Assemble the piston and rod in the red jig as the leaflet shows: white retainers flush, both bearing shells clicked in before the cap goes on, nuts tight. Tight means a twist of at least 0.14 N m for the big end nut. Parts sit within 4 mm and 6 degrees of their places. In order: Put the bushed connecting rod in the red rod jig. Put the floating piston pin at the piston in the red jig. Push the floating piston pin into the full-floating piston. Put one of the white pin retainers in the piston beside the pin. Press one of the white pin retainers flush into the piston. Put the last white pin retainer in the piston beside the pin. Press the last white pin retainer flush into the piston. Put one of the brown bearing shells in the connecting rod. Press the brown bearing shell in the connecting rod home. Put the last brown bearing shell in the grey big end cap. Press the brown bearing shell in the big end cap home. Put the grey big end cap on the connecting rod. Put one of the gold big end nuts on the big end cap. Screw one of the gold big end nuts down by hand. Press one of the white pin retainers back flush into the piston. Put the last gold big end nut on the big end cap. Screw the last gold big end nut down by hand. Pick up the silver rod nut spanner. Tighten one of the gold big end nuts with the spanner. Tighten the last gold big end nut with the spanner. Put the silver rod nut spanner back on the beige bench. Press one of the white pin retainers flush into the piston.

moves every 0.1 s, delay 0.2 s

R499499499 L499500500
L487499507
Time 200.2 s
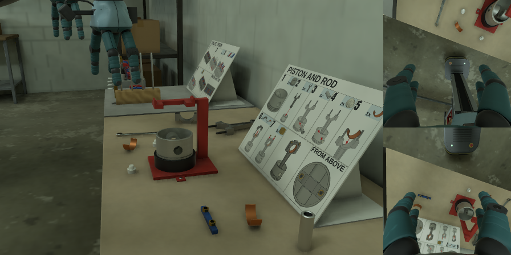C519 R463528417500600500446500584112t519434631i519566631m481566631r481434631e452485342 L414514494500600500554500416111t519566631i519434631m481434631r481566631e340473509

L470499518
L452499529
L442500536
L437500539
L437500540e446527511
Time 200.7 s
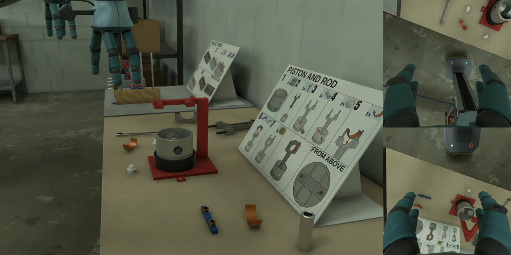C519 R463528417500600500446500584112t519434631i519566631m481566631r481434631e452485342 L403514501501600500554500416111t519566631i519434631m481434631r481566631e329477513

L437500539e448529508
L437500539e451530504
L448500531e464528503
R499500499 L466500520e478518501
hold
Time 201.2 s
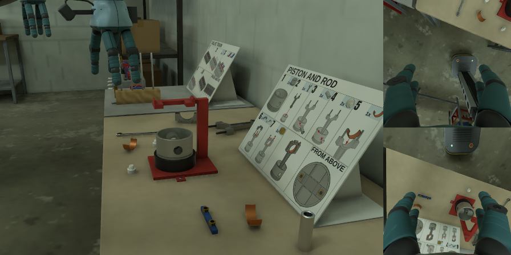C519 R463528417500600500446500584112t519434631i519566631m481566631r481434631e452485342 L379514516501600500554499416111t519566631i519434631m481434631r481566631e308489516

hold
hold
hold
hold
hold
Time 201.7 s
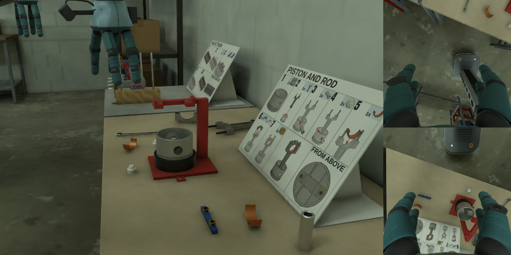C519 R463528417500600500446500584112t519434631i519566631m481566631r481434631e452485342 L376514518500600500554500416111t519566631i519434631m481434631r481566631e306491516

hold
L498499498
hold
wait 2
L499499499
hold
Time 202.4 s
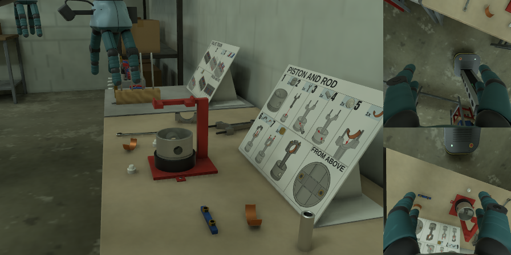C519 R463528417500600500446500584112t519434631i519566631m481566631r481434631e452485342 L375514518500600500554500416111t519566631i519434631m481434631r481566631e306491516

hold
R499499499 L499498499
R499494499e500495501 L499494499e501494500
R499486499e500486501 L499485499e501485500
R500476499e500477501 L500476498e501476500
R500469499e500471502 L499468498e502470500
R499465499e500469502 L499465498e502468500
R499466499e500469502 L499466499e502468500
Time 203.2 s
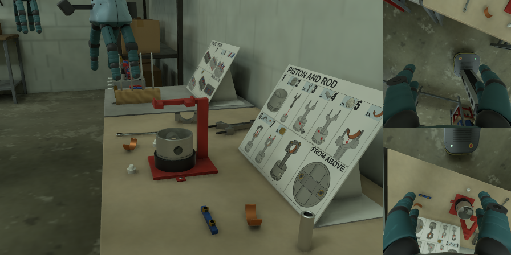C519 R463525417500600500446500584112t519434631i519566631m481566631r481434631e452482342 L375510518500600500554500416111t519566631i519434631m481434631r481566631e306488516

R499472499e501471501 L500472499e501471500
R500482499e501479500 L500482499e500478500
hold
hold
hold
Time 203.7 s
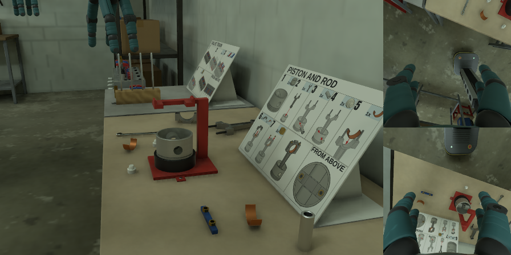C519 R463513417500600500446500584112t519434631i519566631m481566631r481434631e452471342 L375499518500600500554500416111t519566631i519434631m481434631r481566631e306477516

hold
hold
B502500501
B508500504
B515501508
B521502512
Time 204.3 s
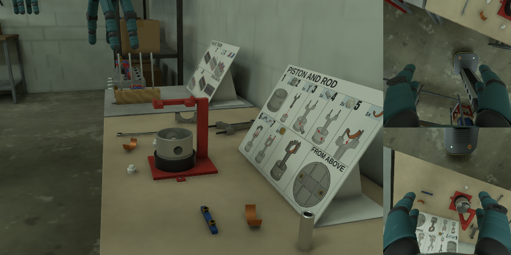C519 R463512417500600500446500584112t519434631i519566631m481566631r481434631e453470343 L375498518500600500555500416111t519566631i519434631m481434631r481566631e306475516

B527502516
B534502519
B539503522
B544504525
B548504527
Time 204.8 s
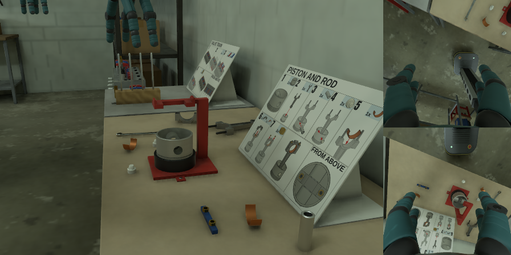C519 R472512432500600500441500581112t519434631i519566631m481566631r481434631e468470359 L379498528500600500559500419111t519566631i519434631m481434631r481566631e311475523

B553504529
B556504531
B558505533
B560505534
B561505535
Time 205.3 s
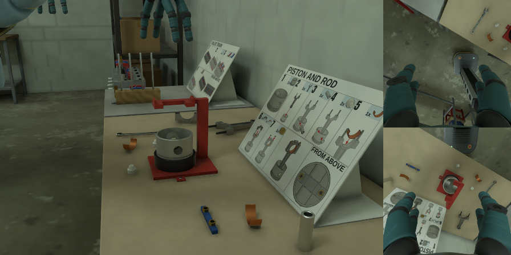C519 R487512459500600500434500575112t519434631i519566631m481566631r481434631e487470383 L386498546500600500566500425111t519566631i519434631m481434631r481566631e317475534

R498499499 B562505535
B561505534
B560505534
B558505533
B556505531
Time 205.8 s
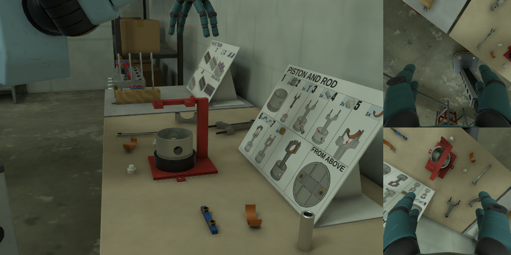C519 R504512500500600500424500565112t519434631i519566631m481566631r481434631e516469429 L391498573500600500576500435111t519566631i519434631m481434631r481566631e326475552

B552504529
B548504527
B543503525
B539503522
B533502519
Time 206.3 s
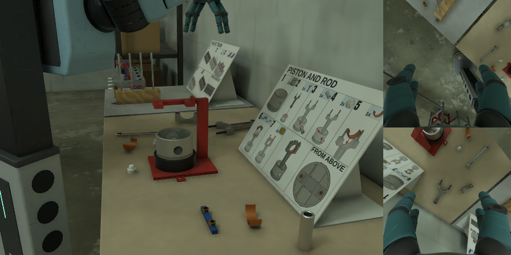C519 R513512534500600500418500557112t519434631i519566631m481566631r481434631e532469463 L393498594500600500582500443111t519566631i519434631m481434631r481566631e330475567

B527502515
B520502511
B514501508
B507500504
hold
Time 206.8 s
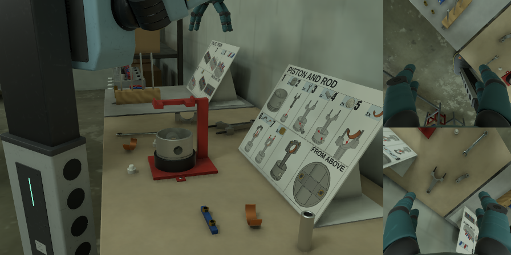C519 R516512552500600500415500552112t519434631i519566631m481566631r481434631e538469479 L393498605500600500585500448111t519566631i519434631m481434631r481566631e331476573

hold
hold
hold
hold
hold
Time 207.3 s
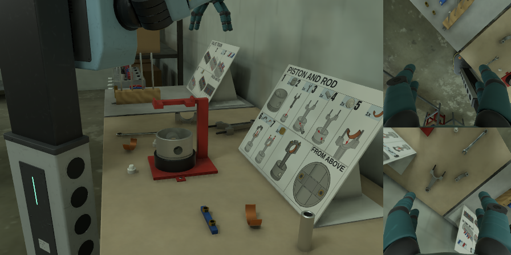C519 R516512553500600500414500552112t519434631i519566631m481566631r481434631e539469482 L393498606500600500586500449111t519566631i519434631m481434631r481566631e332475574

hold
hold
R502508497500491500500t500501500i500499500m500499500r500501500
R504518495500480500500t500508503i500488504m500488504r500512504
R507532493500465500500t500502500i500498500m500499500r500501500
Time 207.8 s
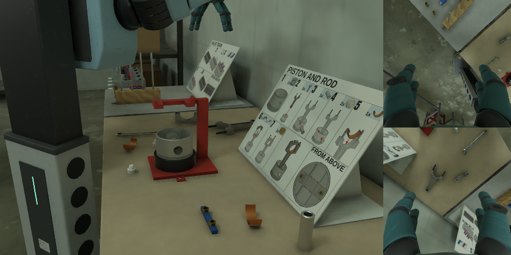C519 R516512554500600500414500552112t519434631i519566631m481566631r481434631e539469482 L393498606500600500586500449111t519566631i519434631m481434631r481566631e332475574

R510543491500453500500t500510503i500485504m500485504r500515504
R511550489500445500500t500516503i500474503m500474503r500526503
R512553488500442500500t500497499i500505498m500504498r500496498
R512554488500440500500i500512496e509524486
R512555488501440500500t500488496e507522488
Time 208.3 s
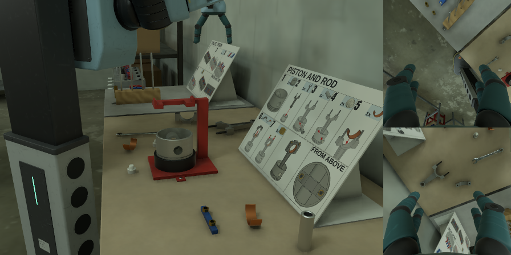C519 R519524552500600500400500510092t519444634i519552635m481553635r481447635e542476479 L393498606500600500586500449111t519566631i519434631m481434631r481566631e332475574

R512555488501439500500
R512555488500439500500
R512555488500439500500
R512555488500439500500
R512555488501439500500
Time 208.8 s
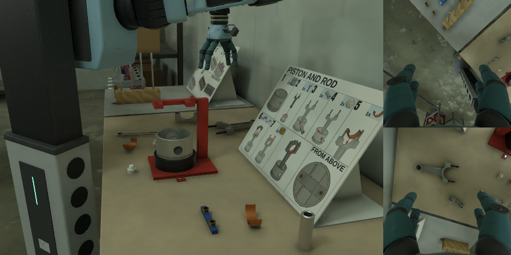C519 R524545548500600500424500435111t519436631i519564631m481563631r481437631e545485475 L393498606500600500586500449111t519566631i519434631m481434631r481566631e332475574

R512555488501439500500
R512555488501440500500e501515495
R512555489501441500500
R510554490501450500500
R508551492501462500500
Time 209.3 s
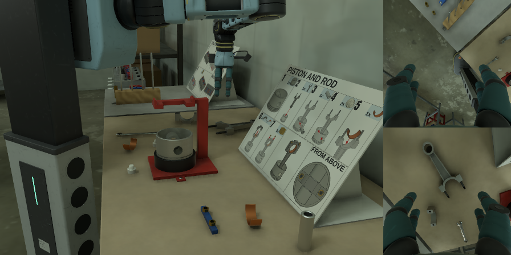C519 R528567544499600499495499400112t519436631i519564631m481564631r481436631e546493472 L393498606500600500586500449111t519566631i519434631m481434631r481566631e332475574

R505542495501476499500
R502531496
R500518498
hold
hold
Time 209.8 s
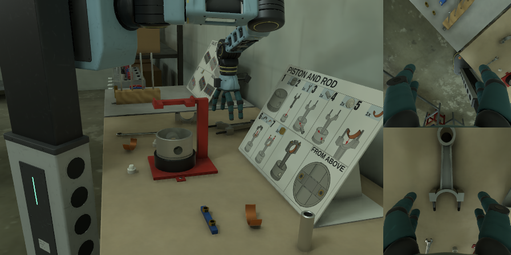C519 R531586541500600500544500410112t519436631i519564631m481564631r481436631e546499474 L393498606500600500586500449111t519566631i519434631m481434631r481566631e332475574

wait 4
R500499499
hold
hold
R502508500500503500500t500505501i500493502m500494502r500506502
R504517500500505500500t500518504i500472505m500473505r500527505
R504525501500506500500t500507502i500490503m500490503r500510503
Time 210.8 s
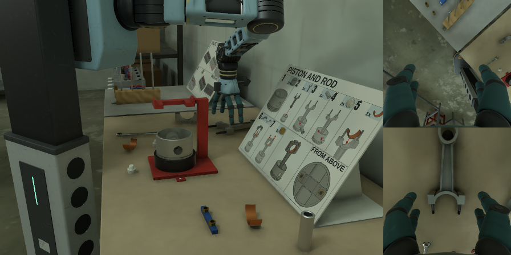C519 R531588541500600500544500410112t519436631i519564631m481564631r481436631e546500474 L393498606500600500586500449111t519566631i519434631m481434631r481566631e332475574

R504528500500505500500t500521502i500468501m500468501r500532501
R502524500t500498499i500503499m500503499r500497499
R501520499t500514500i500480499m500479499r500521499
Rt500486497i500520496m500513496r500486496
R502517498m500512496r500486496
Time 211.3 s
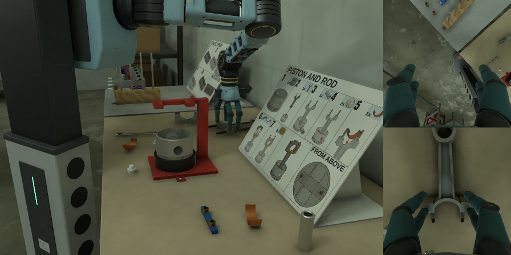C519 R532594542499600500539501408072t519453634i519541635m481550634r481452634e546502476 L392498606500600500586500449111t519566631i519434631m481434631r481566631e332475574

Rm500513495r500487495
Rm500506498r500493498
Rm500499500r500501500
hold
hold
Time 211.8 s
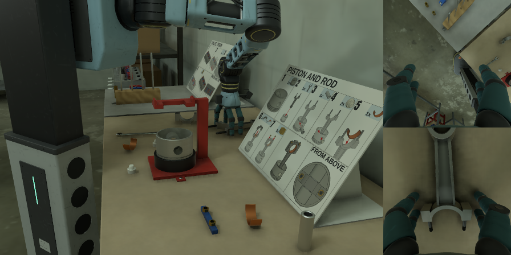C519 R533599542500600500538500408101t519441631i519558631m481562630r481437630e545504477 L393498606500600500586500448111t519566631i519434631m481434631r481566631e332475574

Rr500502501
hold
R500500500
hold
hold
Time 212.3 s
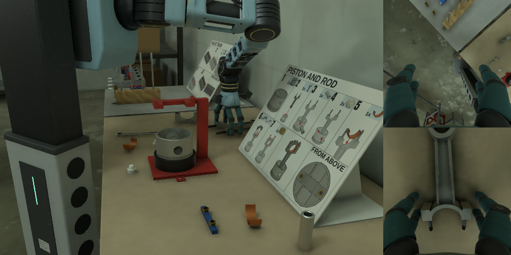C519 R533599542500600500538500408101t519441631i519558631m481559631r481441631e545504477 L393498606500600500586500449111t519566631i519434631m481434631r481566631e332475574

hold
hold
Rm500488501r500511501
R500500499m500478503r500522503
Rm500478503r500522503
Rm500478501r500522501
